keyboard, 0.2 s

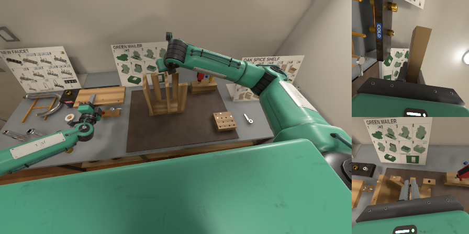R -53 394 540, -27 75 61, 92 0 40, 6. L -446 497 429, -14 1 99, 1 -100 1, 18. Base. Head -9 58. Camera 707, 0 85 52, 100 0 0

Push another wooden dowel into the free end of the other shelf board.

R> a1 f7 w2 x6 L> x18
